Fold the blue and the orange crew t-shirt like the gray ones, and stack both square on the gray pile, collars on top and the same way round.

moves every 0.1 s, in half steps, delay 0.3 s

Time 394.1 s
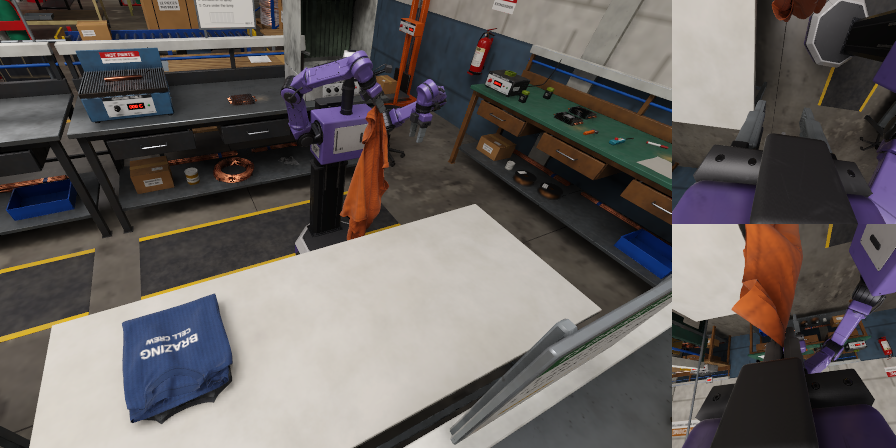C543 R556635568553582523460500592007e463629593 L605675588500600500461501592050e640652658

hold
hold
hold
hold
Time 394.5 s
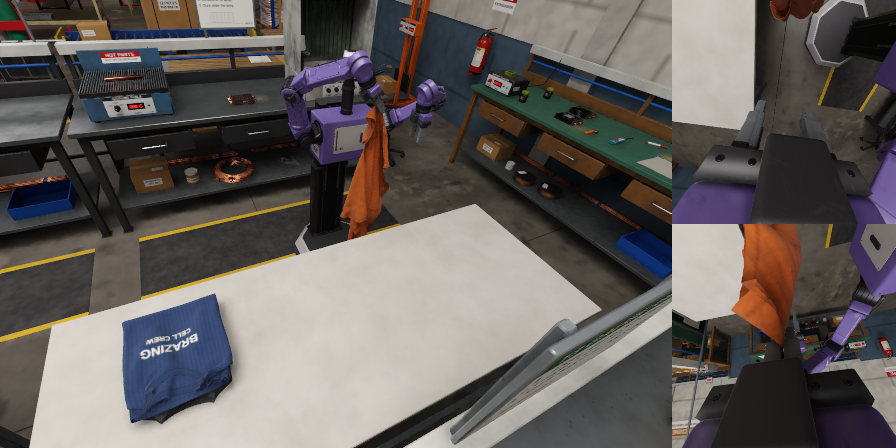C543 R556635568553582523460500592007e463629593 L605675588500600500461501592050e640652658

hold
hold
R500500500496494500500 L503506502499500502500
R502500501494488499500 L507512504497500505500
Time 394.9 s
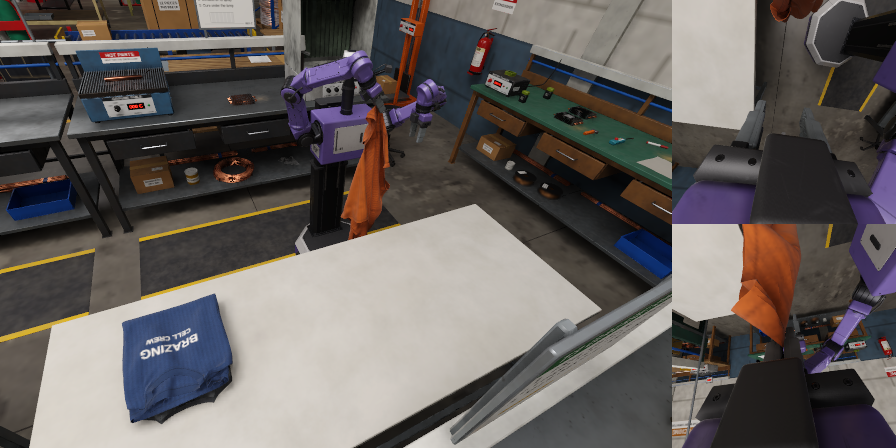C543 R556635568553582523460500592007e463629593 L605675588500600500461501592050e640652658

R502500501488478497500 L512522507497500510500
R503498502483472497500 L516530512494500513500
R503498502480466495500 L521534512493498515500
R505498503477464495500 L521538515492498516500
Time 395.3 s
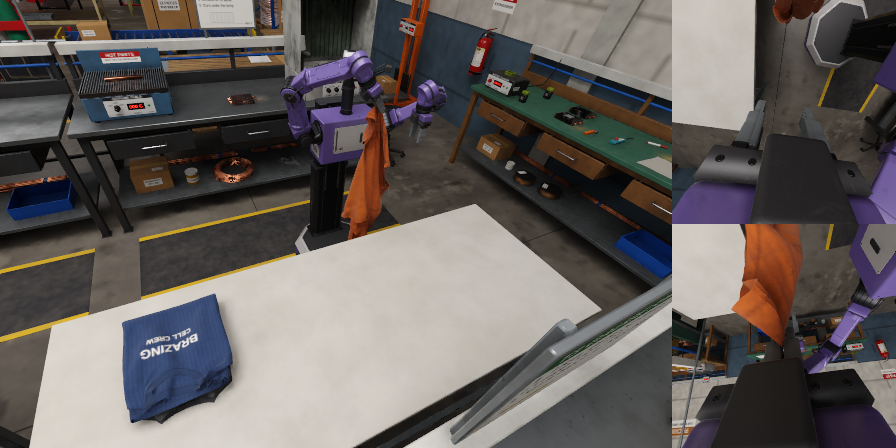C543 R556635568552582523457502590007e463630592 L605676588499600499461501592050e640653658

R503498502477462495500 L519540514492498516500
R503498502477462495500 L519540514492498516500
R503498502478462494500 L518542513492498516500
R503498502478462494500 L519542511494500517500
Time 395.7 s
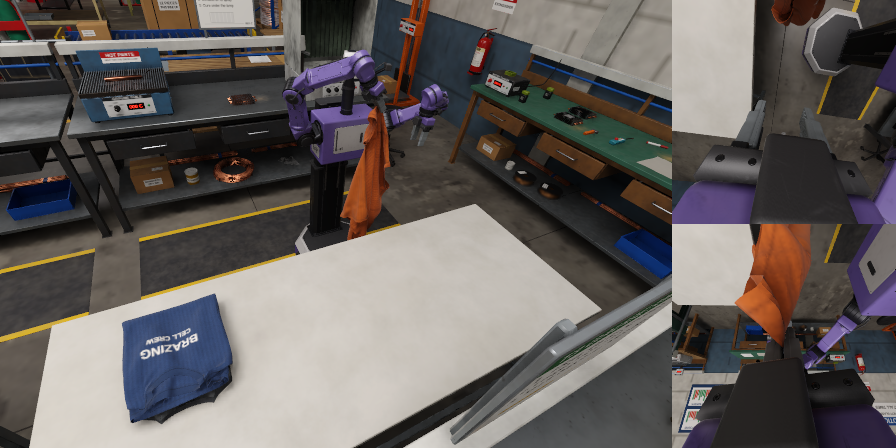C543 R557635568550583523442512581007e465630591 L608681590491599495460501592050e645659662

R503498502478462494500 L519544511494500517500
R503498502477464495500 L519544511494500517500
R503500502477464495500 L518544513492498516500
R503500502477464495500 L518544513492498516500
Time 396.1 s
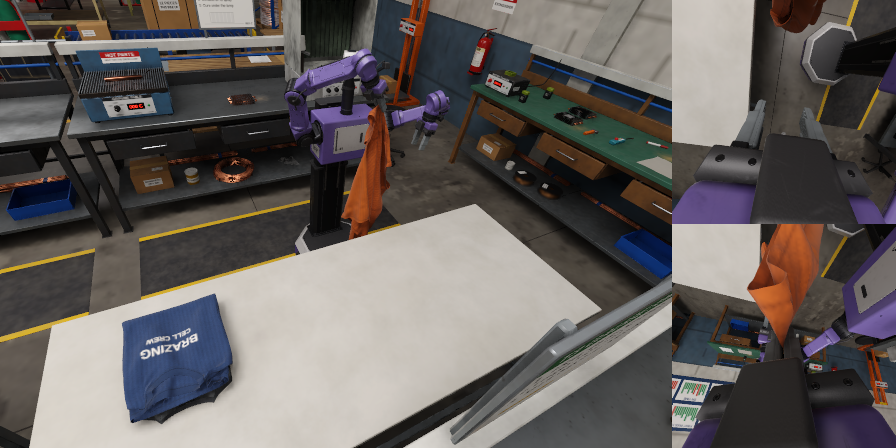C543 R557635569548585523428523565007e466631590 L611688592482598491459501591050e650666667

R503500502477462495500 L518546513493498515500
R503498502477462495500 L517546510493498515500
R502498501477462495500e510506487 L518548509493498515500
R502498501479462496500 L516548508492500516500
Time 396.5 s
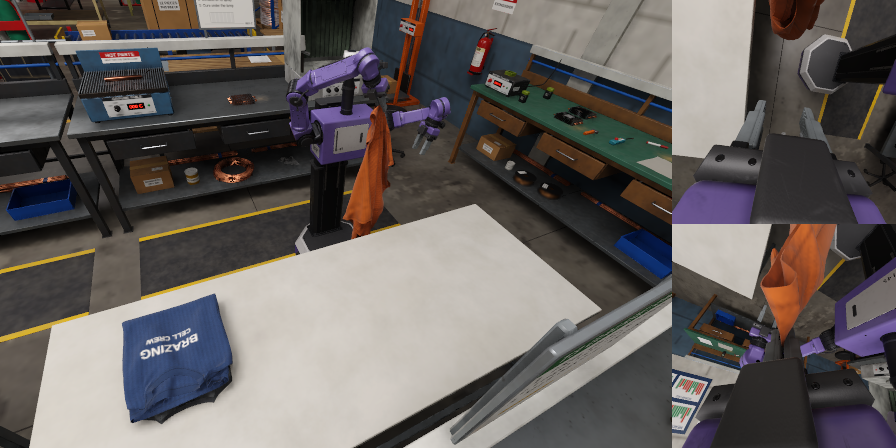C543 R558635569546586522418532547007e468631589 L614694594474596488459501591050e653674673

R503498502480462495500 L516548508492500516500
R503500502480462495500 L515550509491500518500
R503500502480462495500 L515550509492500521500
R502500504480462495500 L517552510491498523500
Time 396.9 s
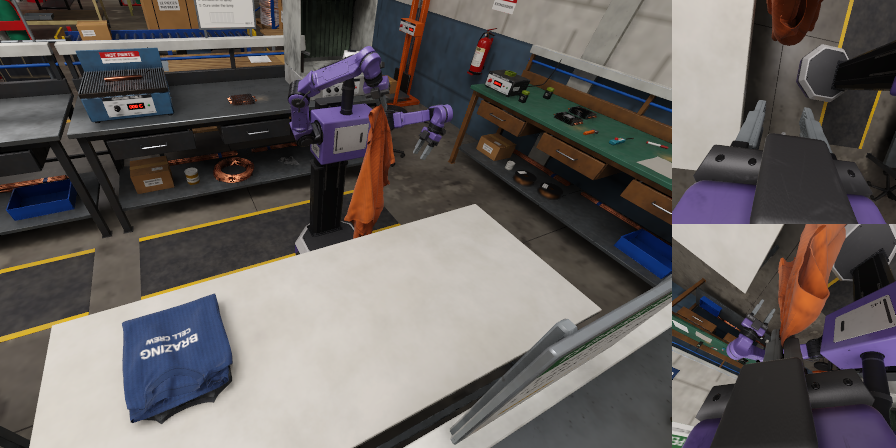C543 R558635569543588521411538525007e470632587 L617702595466593484458501591050e655680679

R502500504480462495500 L518554509491500523500
R503498502481460493500 L518558509489500522500
R503498502481460493500 L518558509488500523500
R503498502481460493500 L516560508488500523500
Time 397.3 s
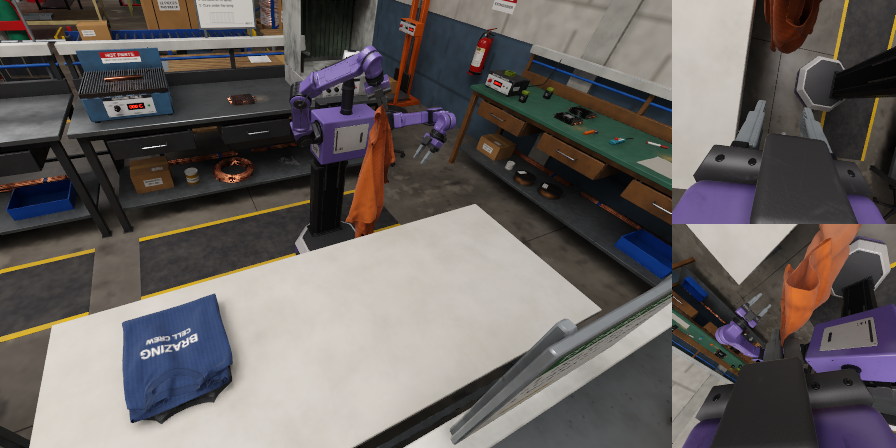C543 R559635569542589520409542502007e471632586 L619710596456588480458500591050e655686686

R503500502482460496500 L516560508488500523500
R503500502482462496500 L516562508490500524500
R503500502482462496500 L516562508490500524500
R503498502481462493500e510510487 L516562508491498523500
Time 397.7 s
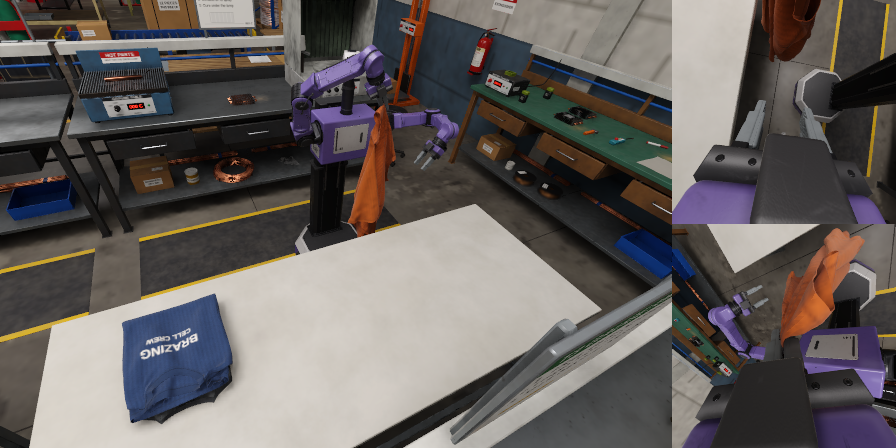C543 R560635570541589520413544479007e473633585 L622719598446580475458500591050e654691693

R503498502481460493500 L515562507489498522500
R503498502481460493500 L512562507489500522500
R503500502482460496500 L513560506488500523500
R503500502482460496500 L511560505488500523500
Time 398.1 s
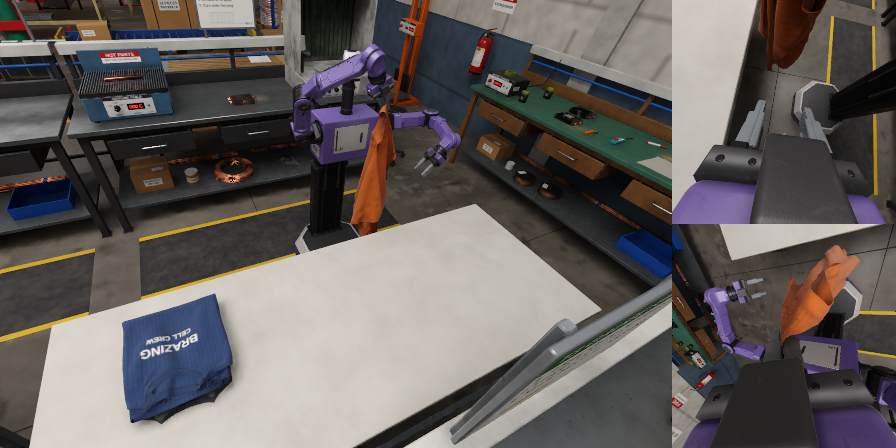C543 R560635570539590519422543455007e475634583 L625729599436570470458500591050e652695699

R503500502482460496500 L510558503488500523500
R503498502481460493500 L507556504489500522500
R503498502481460493500 L505552503491500523500
R502500501481460493500 L503550502491500523500
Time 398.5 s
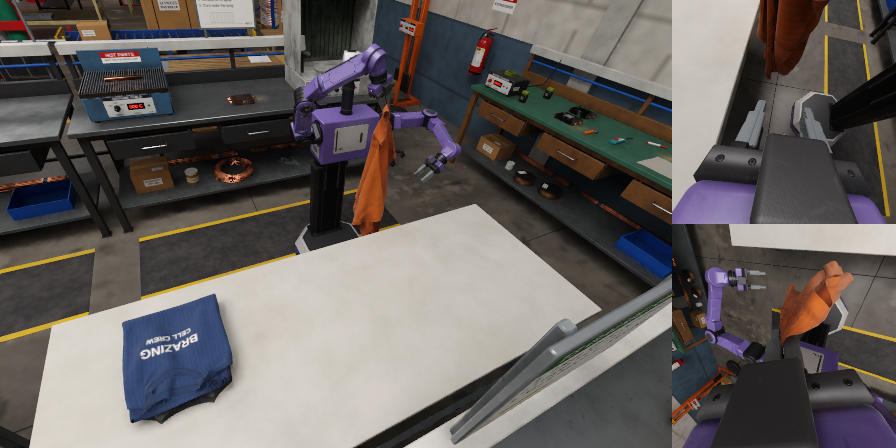C543 R561635570538591518433540437007e476635582 L626738599428561467458500591050e651697700

R502500501483462494500 L502548501489498522500
R503500502484460492500 L500548500490498520500
R503498502484460492500 L500546500490500520500
R502498501484460492500e507510485 L500546500490500520500
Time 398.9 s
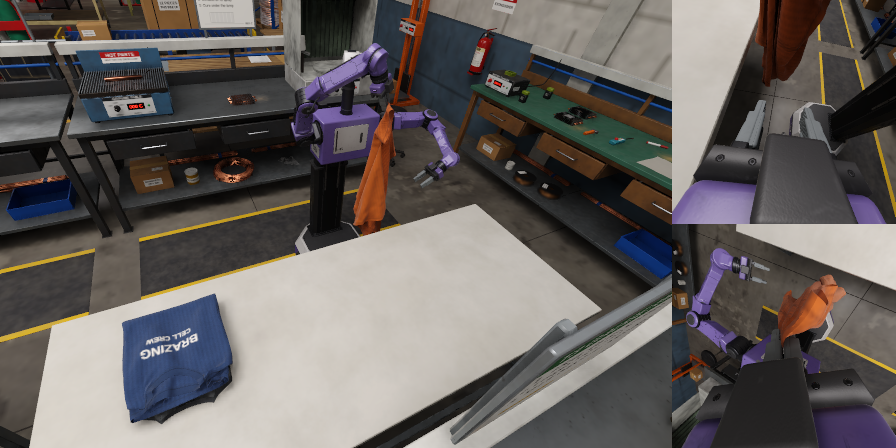C543 R561635570537591517450535421007e478636581 L627746600421550464458500591050e652697699

R502498501484460492500 L500546500490500520500
R502500501484460492500 L500544500490500520500
R502500501484460492500 L500544500491500518500
R502500501484460492500 L500542500490500520500
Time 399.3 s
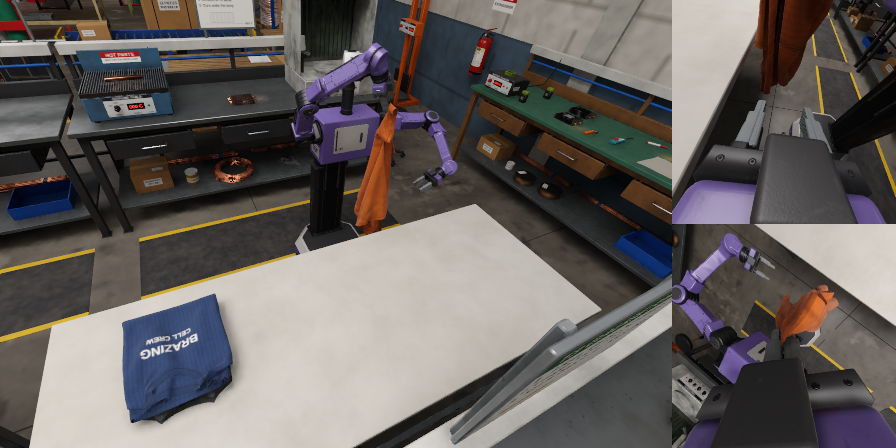C543 R562634571537591517472528408007e479637579 L627754600416538461458500591050e653698695

R502498501484460492500 L500540500490500520500
R502500501484460492500 L500540500492498521500
R503498502484460492500 L500540500492498521500
R503500502484460492500 L500538500491500518500
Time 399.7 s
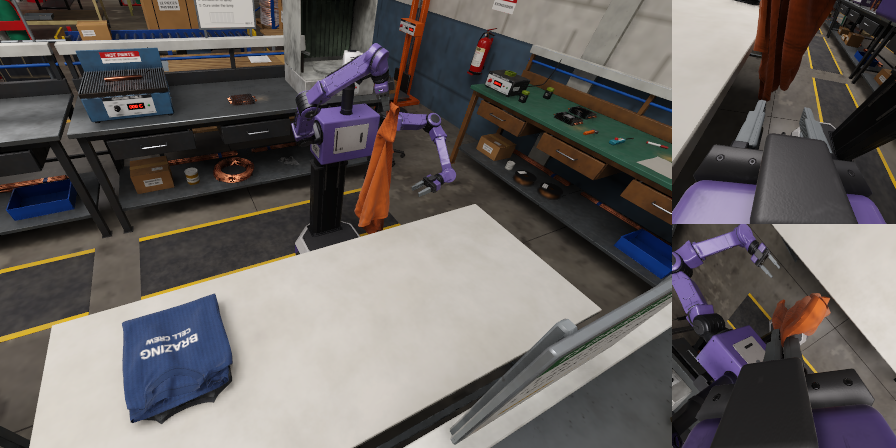C543 R562635571537591517490522403007e479638578 L627760600413528460458501591050e654699691

R501498503484460492500e510512487 L500538500491500518500
R502500501484460492500 L500536500490500520500
R502500501484460492500 L500536500490500520500
R502500501484462492500 L500534500490500520500e495536462
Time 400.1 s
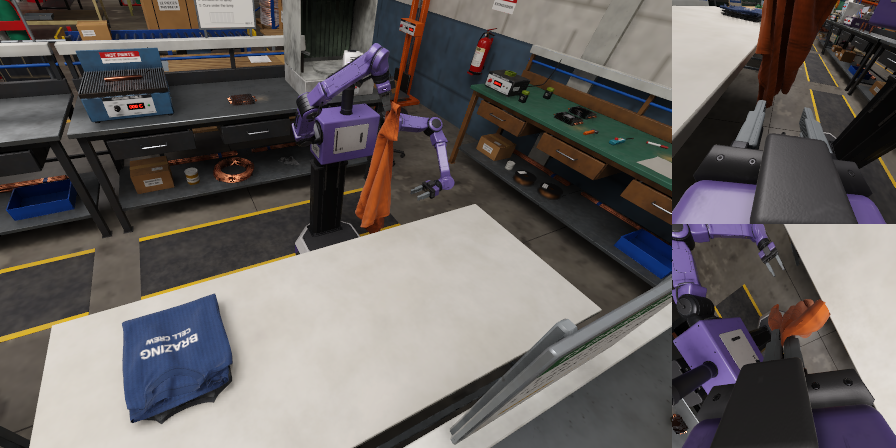C543 R563635571537591517512513402007e481639577 L627766600411517459458500591050e655701684

R502498501487466494500 L498528499492500516500
R501498503489472495500 L498522499494498513500
R499498502493482496500
hold
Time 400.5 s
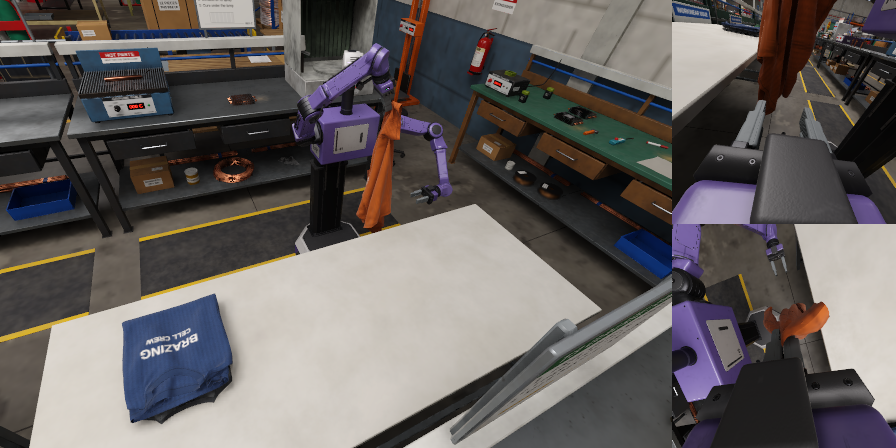C543 R563635571537591517533504406007e482641575 L627771600409505458458500591050e655706677

L500502500499500502500
hold
hold
hold
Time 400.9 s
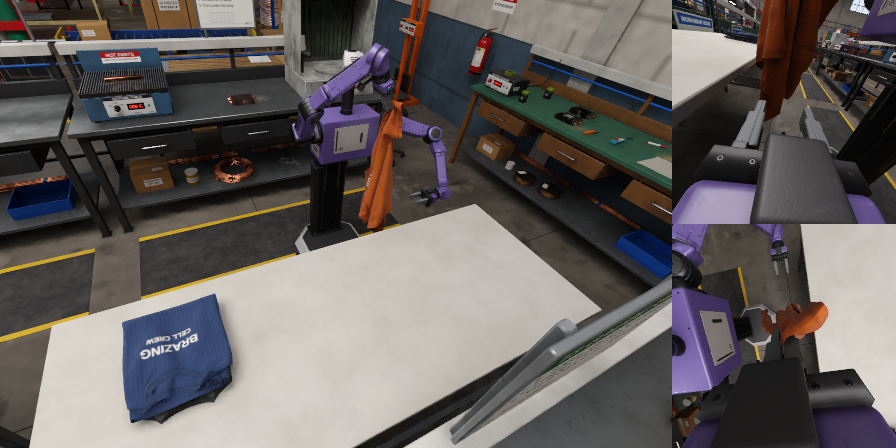C543 R563635571537591517542500409007e483642574 L627773600409500458458500591050e655710674

hold
hold
hold
hold
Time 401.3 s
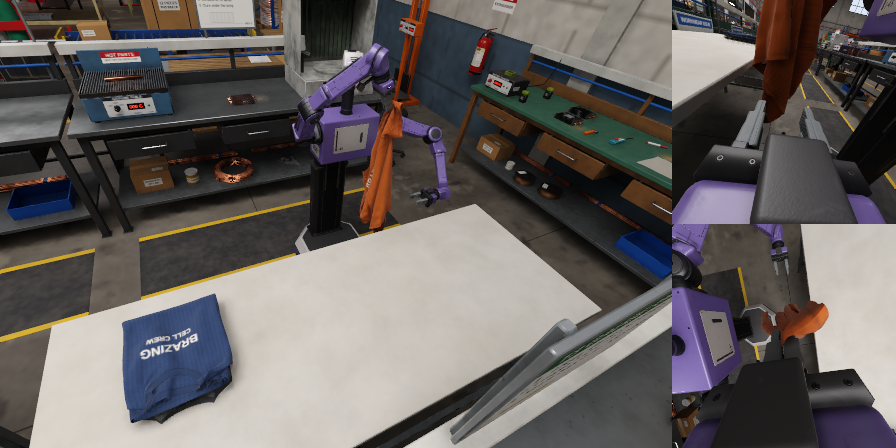C543 R563635571537591517542500409007e483642574 L627773600409500458458500591050e655710673

hold
hold
hold
hold
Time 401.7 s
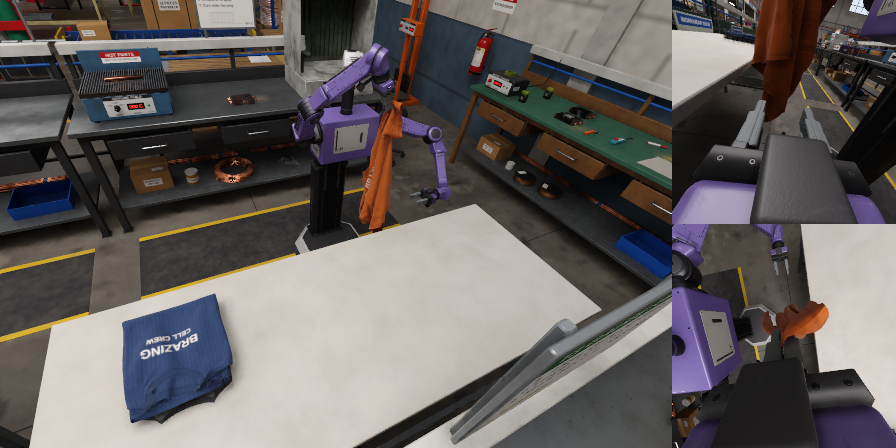C543 R563635571537591517542500409007e483642574 L627773600409500458458500591050e655710673

hold
hold
hold
hold
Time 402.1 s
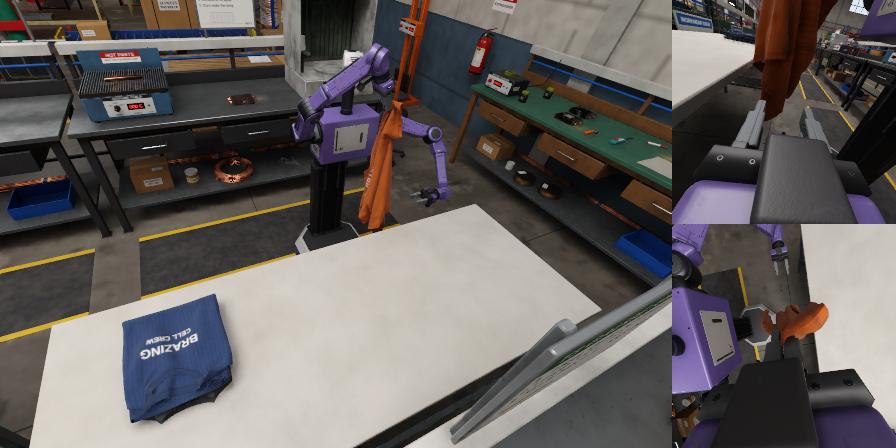C543 R563635571537591517542500409007e483642574 L627773600409500458458500591050e655710673

hold
hold
hold
hold
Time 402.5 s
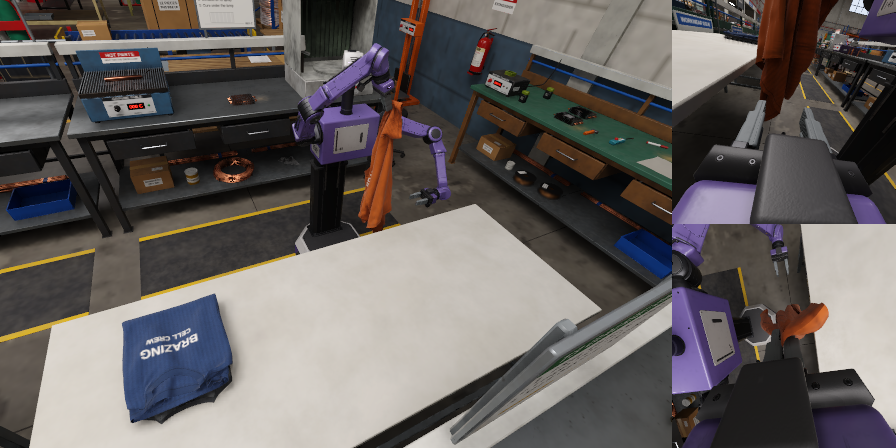C543 R563635571537591517542500409007e483642574 L627773600409500458458500591050e655710673

hold
hold
hold
hold
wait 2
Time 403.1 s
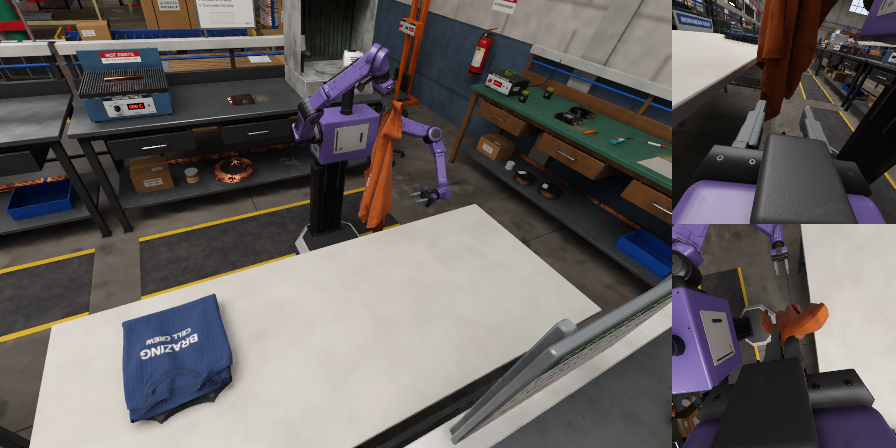C543 R563635571537591517542500409007e483642574 L627773600409500458458500591050e655710673

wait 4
L497500501
L490496497498496503500
L481492493495492509505
L465488484492488514500e494522525
L452482478489484519503e489540540
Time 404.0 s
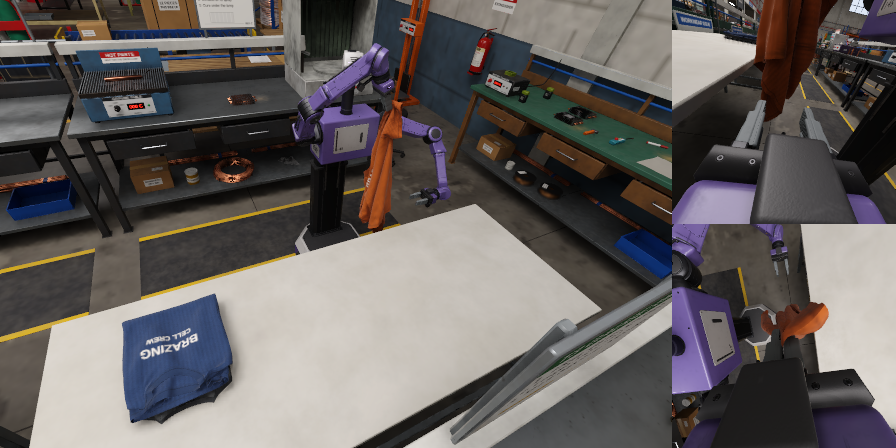C543 R563635571537591517542500409007e483642574 L627773600409500458458500591050e655710673

L446480474488480521500e483558555
L442476472486478522504e475566560
L443476470486478522500e469570558
L444474468486478522503e462574554
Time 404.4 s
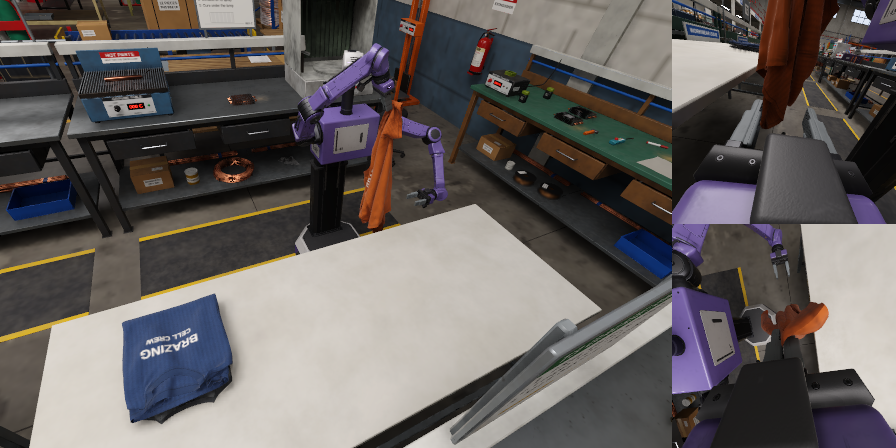C543 R563635571537591517542500409007e483642574 L623772598412493454453501588059e654712676

L445474467486478522500e456576548
L444474466488478521500e453574542
L445474464491482515500e462560528
L444474461495488509504e471544513
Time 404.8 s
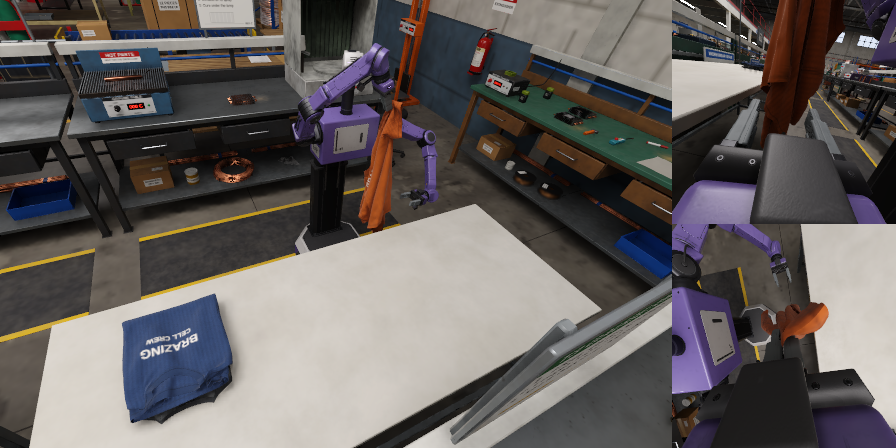C543 R563635571537591517542500409007e483642574 L613769593419480446444501583066e650723684

L444474457e480534497
L445474452e485528486
L452478456e487524483
L462480463
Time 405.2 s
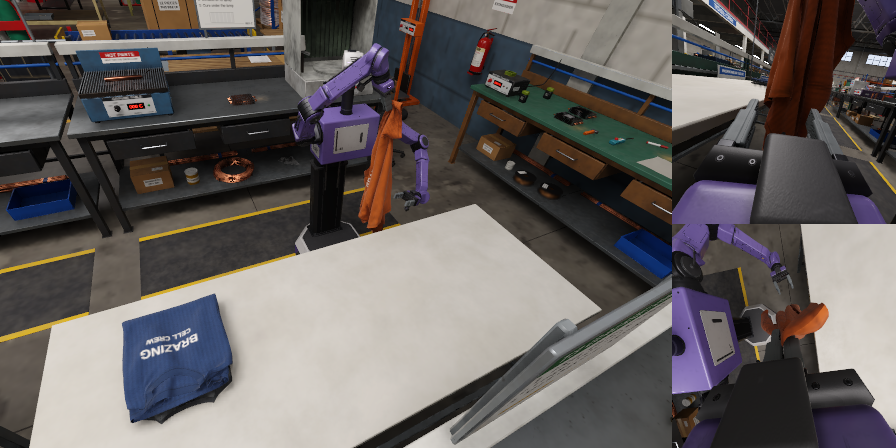C543 R563635571537591517542500409007e483642574 L605765588426469440437500577070e644733689

L474488477
hold
L493498496
hold
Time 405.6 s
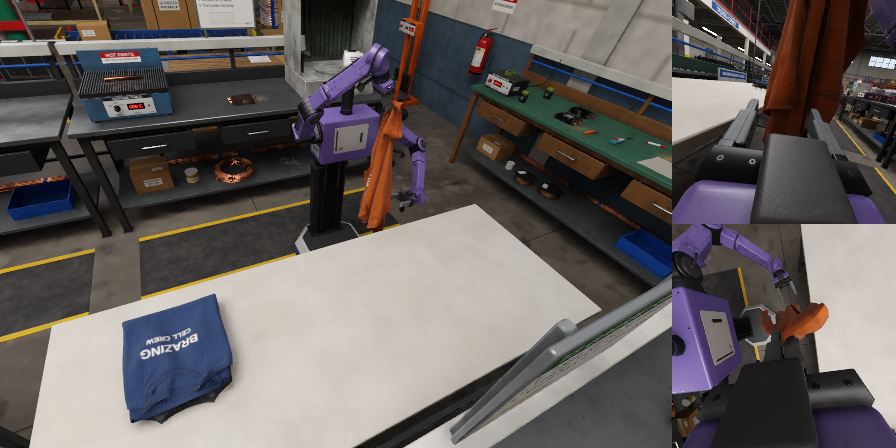C543 R563635571537591517542500409007e483642574 L597761581427469439436500577070e642737687

hold
hold
L496498495
L489496491
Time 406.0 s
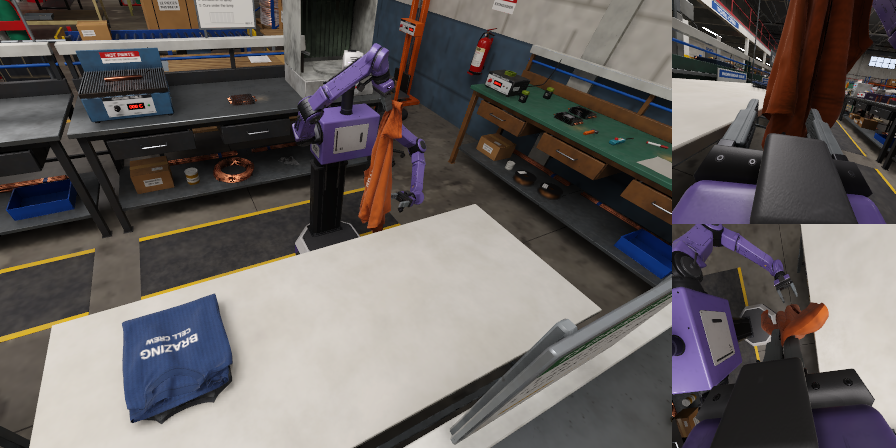C543 R563635571537591517542500409007e483642574 L595760579427469439436500577070e642737686

L482492484
L474490477
L470488472
L468486471
L468486471
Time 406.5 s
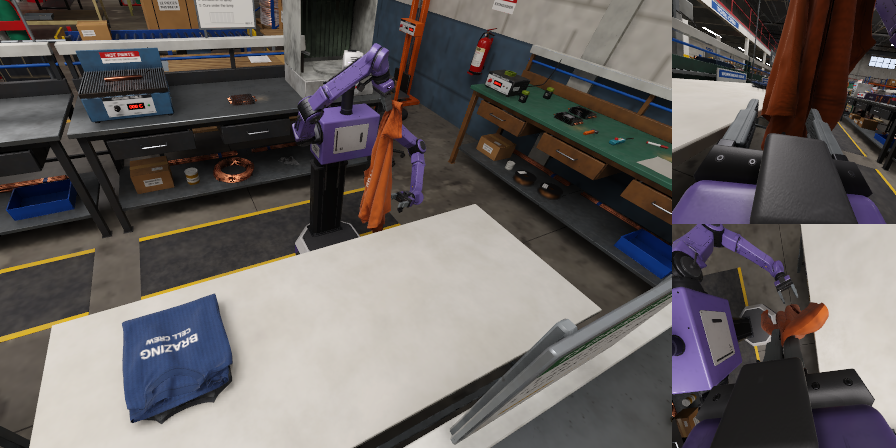C543 R563635571537591517542500409007e483642574 L593760577427469439436500577070e641738685

L468486471
L472488476
L477492479
hold
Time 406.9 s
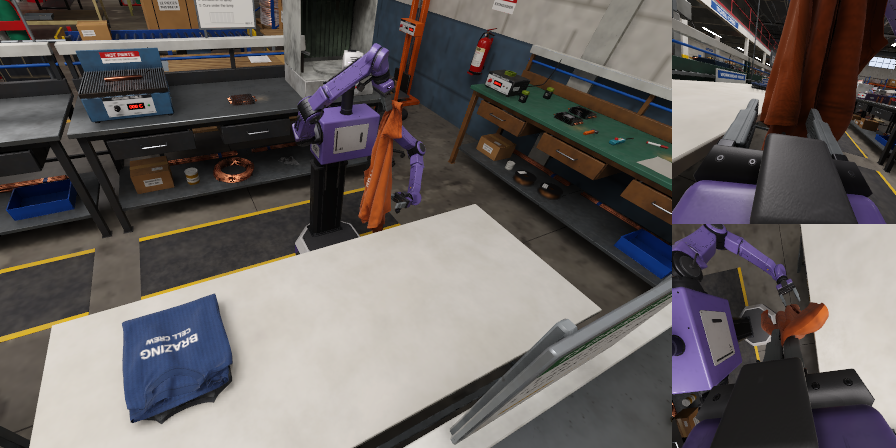C543 R563635571537591517542500409007e483642574 L589758573427469439436500577070e640740683

hold
hold
L500498500498500499491
hold
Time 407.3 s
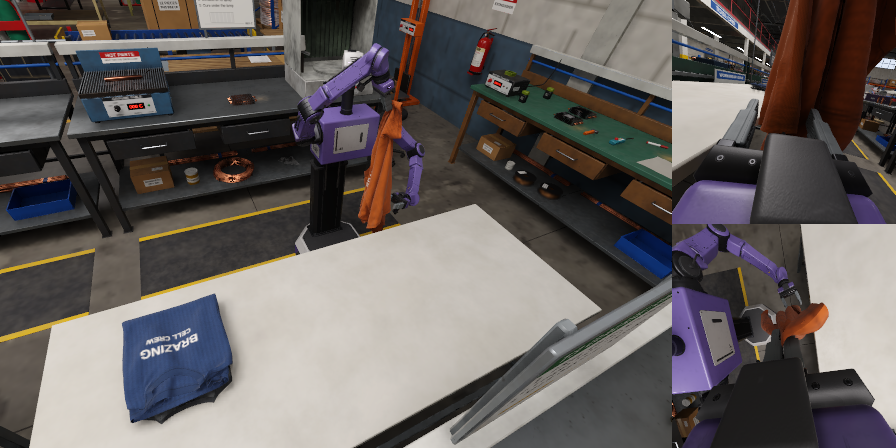C543 R563635571537591517542500409007e483642574 L585757570427469439436500577070e639742680

L499498502
L499500502500500500500
L499500502500500500492
hold
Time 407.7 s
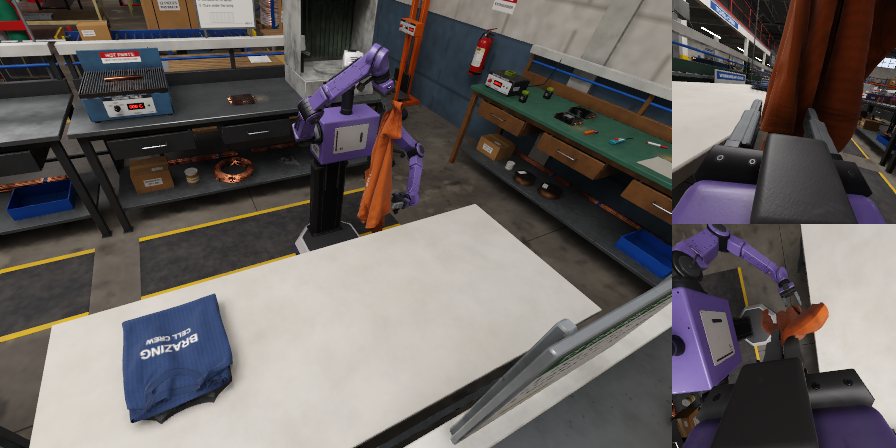C543 R563635571537591517542500409007e483642574 L585757570427469439436500577061e639742680

L499500502500500500491
hold
hold
hold
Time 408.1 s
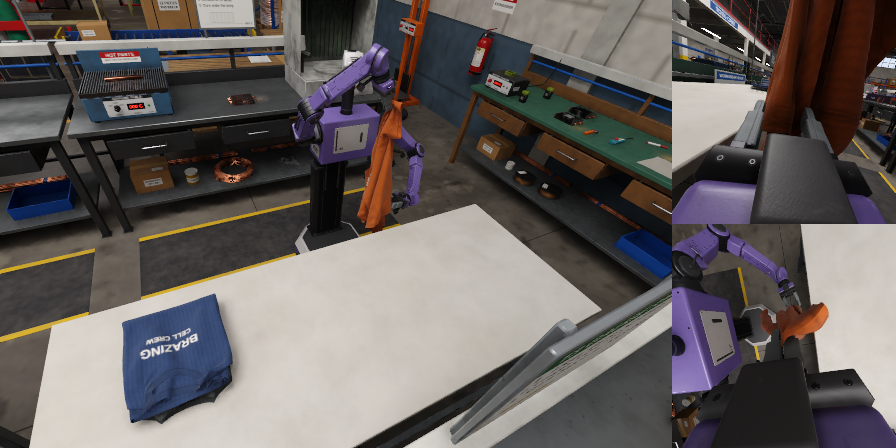C543 R563635571537591517542500409007e483642574 L585757570427469439436501577043e639742680

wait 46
L498500499500500500490
L497500501
hold
hold
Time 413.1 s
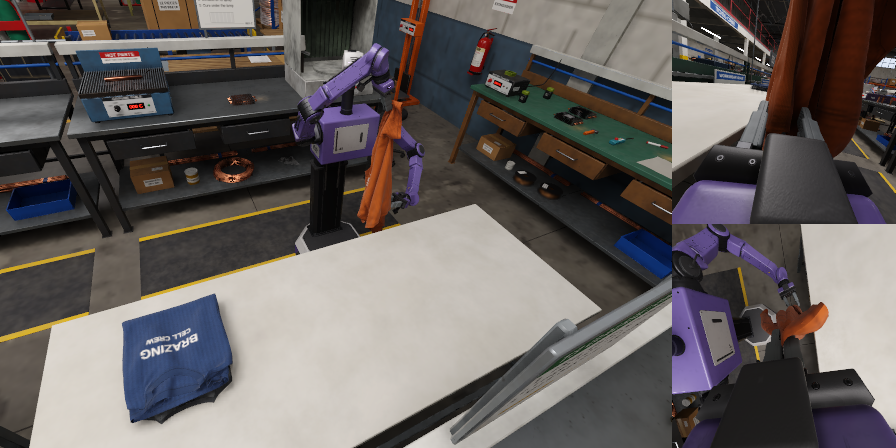C543 R563635571537591517542500409007e483642574 L585757570427469439436500577044e639742680

hold
L499500502500500500492
hold
hold
hold
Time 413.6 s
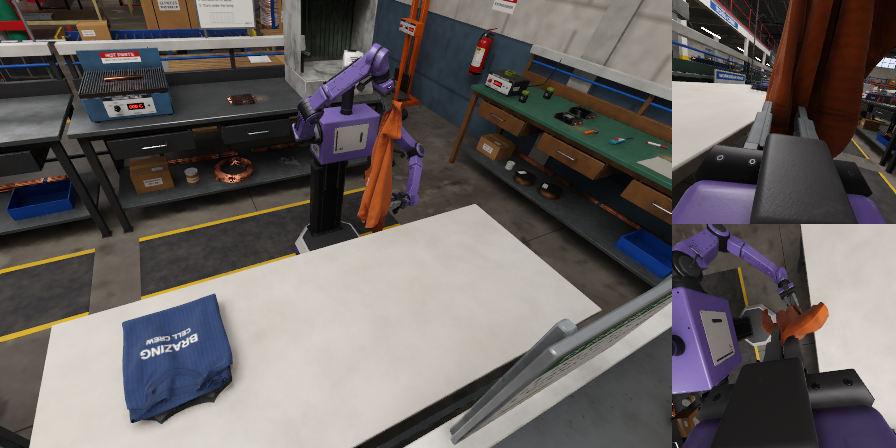C543 R563635571537591517542500409007e483642574 L585757570427469439436500577034e639742680

L500498500500500500490
L499498502
hold
hold
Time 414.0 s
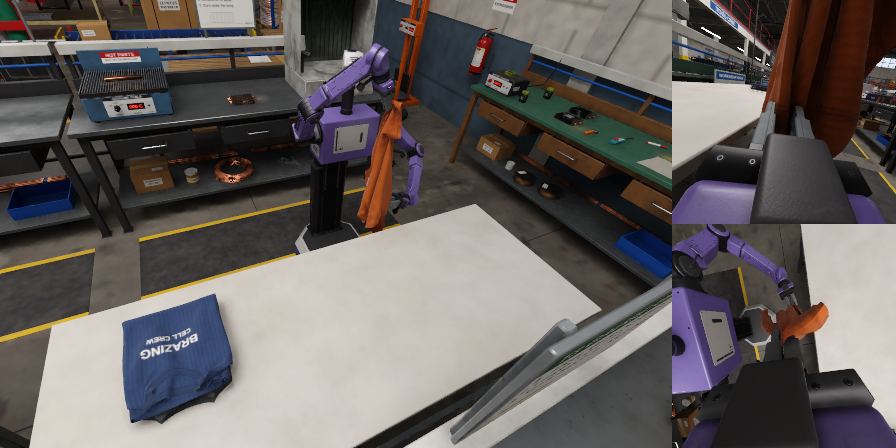C543 R563635571537591517542500409007e483642574 L585757571427469439436500577026e639742680

hold
L500500500500500500492
L500500500500500500492
L499500502500500500495
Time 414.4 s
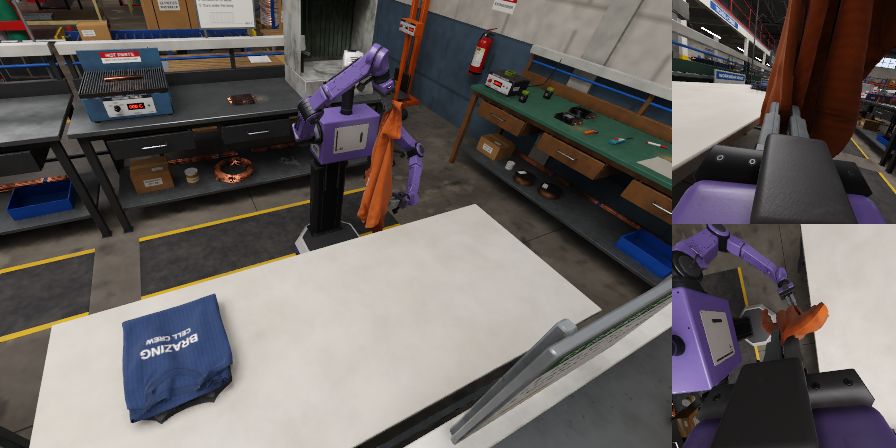C543 R563635571537591517542500409007e483642574 L585756571427469439436500577016e639742680

hold
hold
hold
L500500500
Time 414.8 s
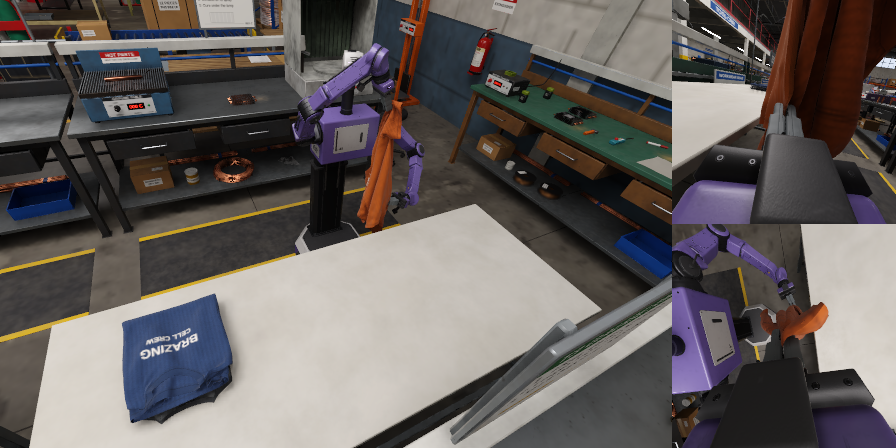C543 R563635571537591517542500409007e483642574 L585757571427469439436500577003e639742680

hold
hold
hold
hold
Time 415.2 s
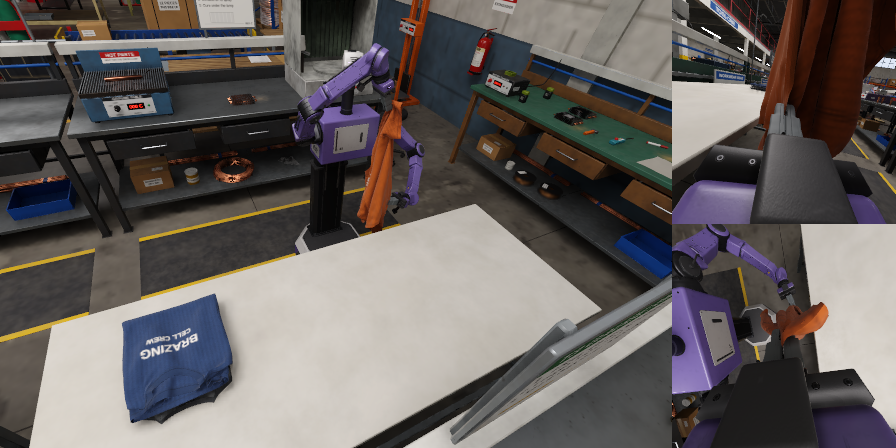C543 R563635571537591517542500409007e483642574 L585757571427469439436500577003e639742681

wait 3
R497502498 L508500507503502495500
R492504498 L516498512508504491500
R487508494 L530494520512506484500
R481510493 L540490527515506479500
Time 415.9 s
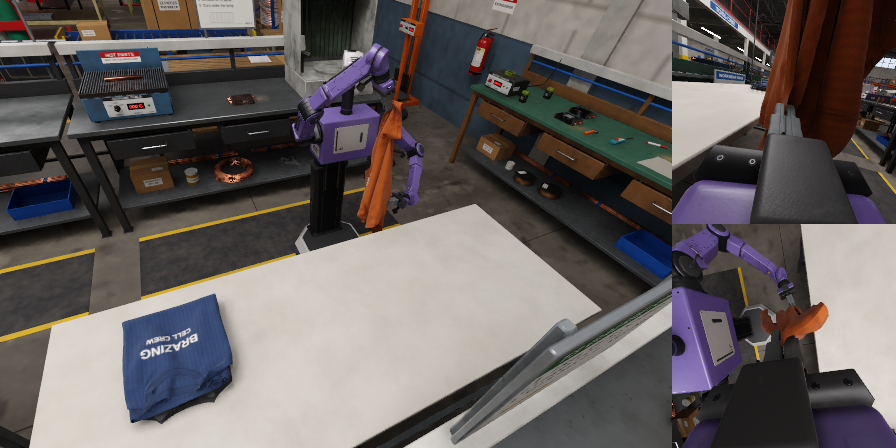C543 R563635571537591517542500409007e483642574 L585757571427469439436500577003e639742681

R476512490501500498500 L547486531517508475500
R472512488 L549482535518508474500
R471512487 L547478534518508474500
R467514485 L547476534521508473500
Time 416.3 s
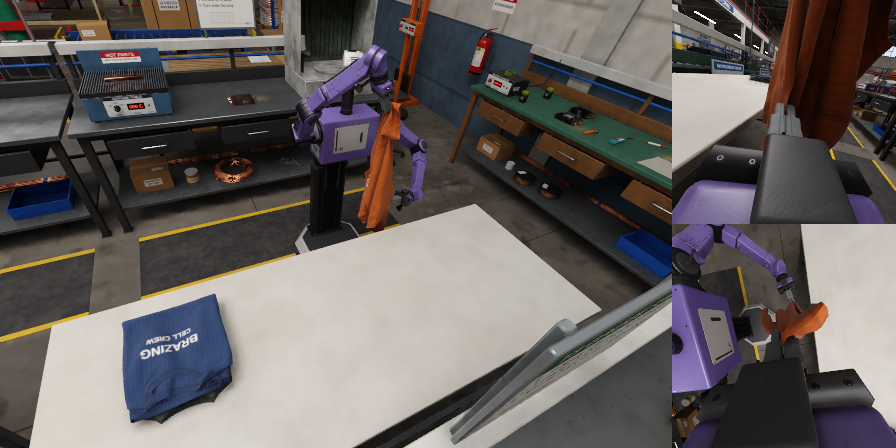C543 R561636570537591517542500409007e481642573 L589756574423479439438501578003e643736683

R465514484501500498500e468520480 L546472533521508473500
R464514485 L544470531521510473500
R461512483 L542466530519508472500
R459512482501500498500 L542462528518508471500
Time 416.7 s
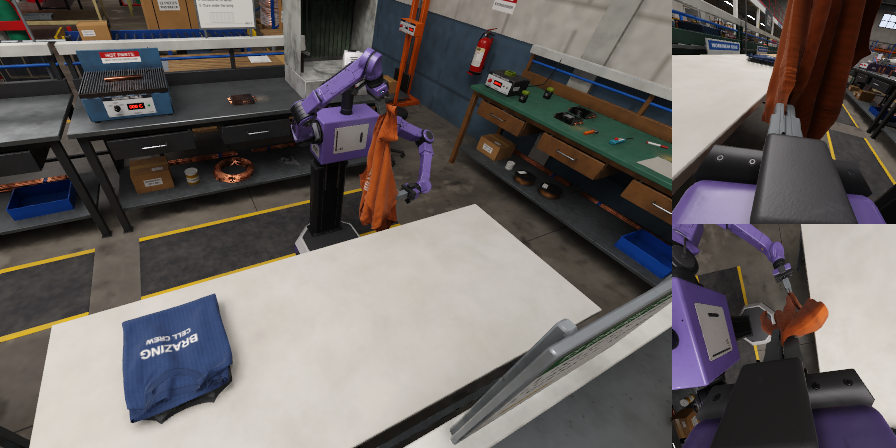C543 R556638568538591517542500409007e474645570 L597752580419499442442501581003e650720688

R456514480 L542454528518508471500
R452514478502500497500 L542448528518508471500
R447512475 L543440529518506471500
R446512474502500497500 L542434528518506471500
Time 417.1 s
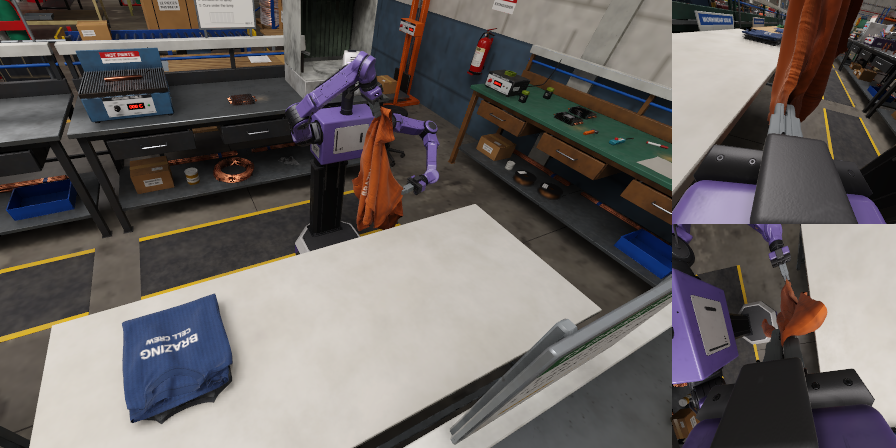C543 R551640566539590518542500409007e470647568 L603747583418515445445501583003e652711691

R443512475e453526488 L540426527518506471500
R443514475501500498500 L538422526518506471500
R444514473501500498500 L535420524518506471500
R445516471502500497500 L533418523518506471500
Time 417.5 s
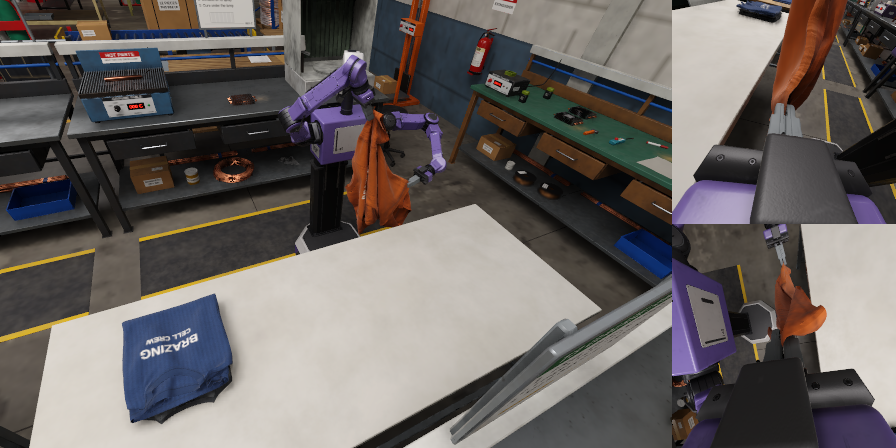C543 R543642562540590519542500409007e463650566 L610738588419532450448501585003e653701696

R446516474 L528418519518506471500
R447518475 L525418517518506471500
R451520477501500498500 L519420514515506472500
R453522476e469516500 L516422512515504472500e509504473
